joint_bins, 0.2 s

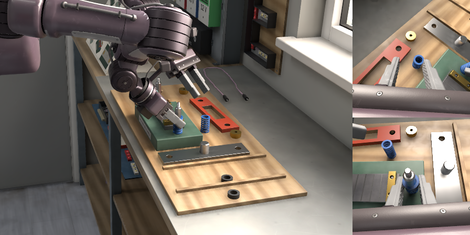R joints 84 25 -114 115 -57 -61 -14, 480 -43 82, 71 6 -70, 8 -100 -1, 25. L joints 95 44 -122 101 -16 -4 -88, 577 59 119, 44 -56 -70, -79 -62 1, 40. Torso joints 765. Base. Camera 60 -1318 698, 28 87 -41, 95 -30 3

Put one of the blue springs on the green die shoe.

128 127 125 127 132 128 126 92 128 128 128 128 128 128 128 93 128 128 128 128
